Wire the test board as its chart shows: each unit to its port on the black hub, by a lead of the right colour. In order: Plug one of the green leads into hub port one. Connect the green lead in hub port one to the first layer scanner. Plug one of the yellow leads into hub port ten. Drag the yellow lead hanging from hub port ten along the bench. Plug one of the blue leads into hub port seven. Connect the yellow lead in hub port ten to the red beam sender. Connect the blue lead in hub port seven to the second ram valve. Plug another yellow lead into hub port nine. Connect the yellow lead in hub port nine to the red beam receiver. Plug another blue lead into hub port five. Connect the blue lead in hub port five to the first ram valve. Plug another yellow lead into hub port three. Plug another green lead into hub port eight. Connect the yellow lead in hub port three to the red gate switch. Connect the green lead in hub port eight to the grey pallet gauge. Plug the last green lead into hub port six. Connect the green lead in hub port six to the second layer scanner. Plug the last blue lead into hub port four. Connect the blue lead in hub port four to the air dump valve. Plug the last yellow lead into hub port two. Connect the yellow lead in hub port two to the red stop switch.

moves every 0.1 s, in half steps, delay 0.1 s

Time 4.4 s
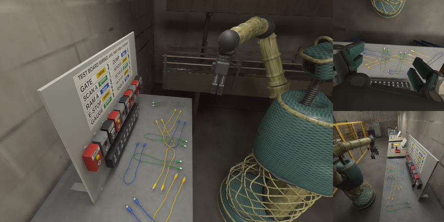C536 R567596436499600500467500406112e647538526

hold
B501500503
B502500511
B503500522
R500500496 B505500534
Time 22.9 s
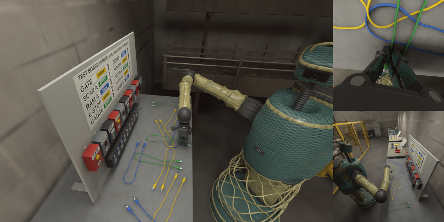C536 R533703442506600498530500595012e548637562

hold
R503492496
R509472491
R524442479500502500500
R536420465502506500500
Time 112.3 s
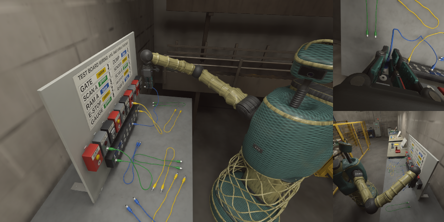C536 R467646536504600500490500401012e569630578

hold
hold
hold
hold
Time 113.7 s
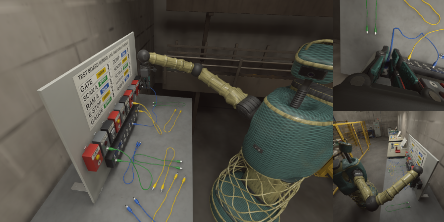C536 R462646536505600499490500401012e566625575

R480500500
R482502500
hold
R488502499
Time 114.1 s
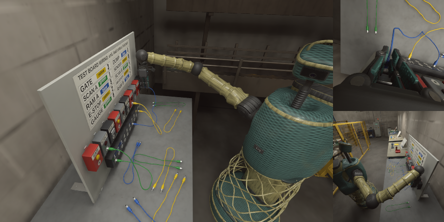C536 R460646536506600500489501401012e565624574

hold
hold
R496500498
R502500498
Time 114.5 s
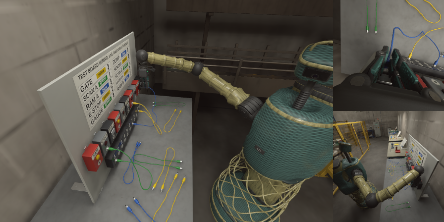C536 R460646536505600500489501401012e565624574

R504500498
R504498498
hold
hold
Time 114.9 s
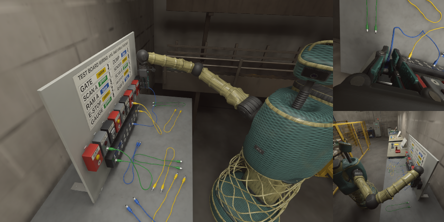C536 R460646536504600499490500400012e565625575

hold
R503498496500500500522
R503498496
hold
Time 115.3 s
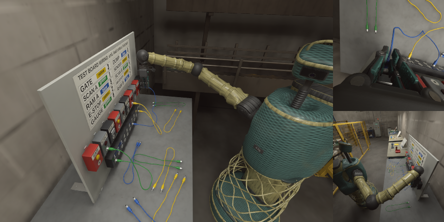C536 R460646536504600499490499400017e565625575

hold
hold
hold
hold
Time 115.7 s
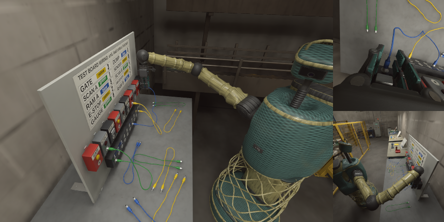C536 R460646536504600499490500401034e566625575

hold
hold
R507478495
R517458494
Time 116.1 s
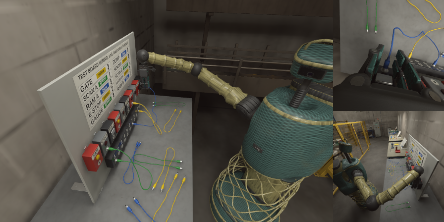C536 R460645536504600499490500401034e566624575

R537452491
R553460492
R537476493
R514494496
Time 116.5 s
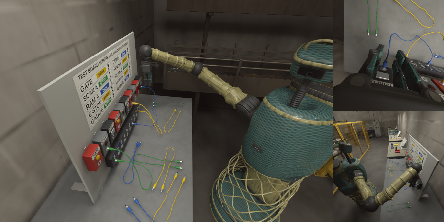C536 R469636535503600499490500400034e568626577

hold
hold
hold
hold
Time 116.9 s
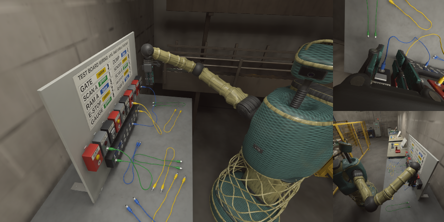C536 R469635534504600499490500400034e568626577

R498504502
R499504506
R499504506
hold
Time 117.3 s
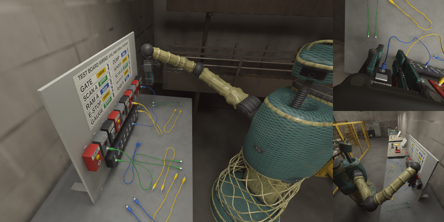C536 R469636535504600499490500401034e568626577

hold
hold
hold
R501498494
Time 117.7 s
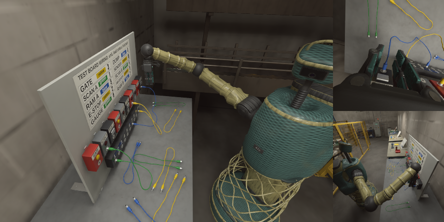C536 R468636536504600499490500400034e568626577

R501498492 B501500498
R503500492 B502500496
R503500490 B502500495
R503498488500498500500 B502500494
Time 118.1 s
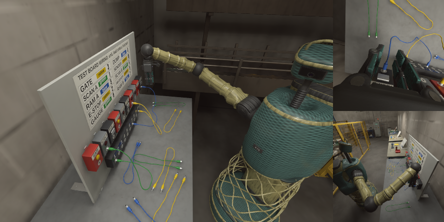C536 R469636536504600499489500401034e569626577

R502498484 B503500492
R500500482500498500500 B504500490
R500502480500496500500 B505500488
R499500476500496500500 B505500487
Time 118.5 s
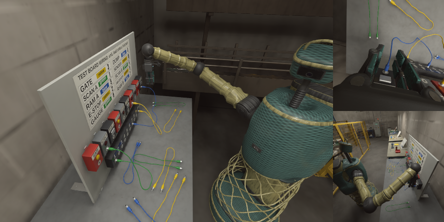C536 R470636538504600499488500401034e571624579

R494500470500496500500 B505500486
R492500467500496500500 B506500485
R491500463500494500500 B507500483
R491502461500494500500 B507500482
